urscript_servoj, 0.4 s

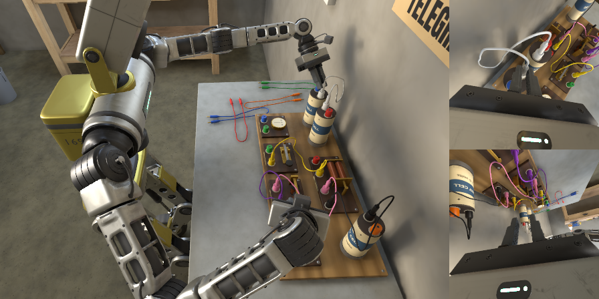R joints 35 49 -7 102 -85 92 -40, 464 -248 258, 26 70 -67, -94 34 0, 24. L joints 78 33 -59 36 104 -75 -65, 665 263 215, 35 -62 -71, -87 -49 -1, 11. Torso joints 410. Base. Camera 291 -582 845, 1 66 -75, 100 -4 -2
servoj([0.6097, 0.8546, -0.1167, 1.7802, -1.4881, 1.6123, -0.7026]) # right
rq_move(200) # right
servoj([1.3613, 0.5761, -1.0235, 0.6369, 1.8178, -1.3018, -1.1399]) # left
rq_move(230) # left
set_torso([0.410])
set_base([0.000, 0.000, 0.0000])

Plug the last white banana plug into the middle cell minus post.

servoj([0.6094, 0.8556, -0.1159, 1.7815, -1.4874, 1.6125, -0.7018]) # right
servoj([1.3658, 0.5787, -1.0239, 0.6464, 1.8106, -1.3057, -1.1228]) # left
rq_move(255) # left
set_base([0.000, 0.000, 0.0002])
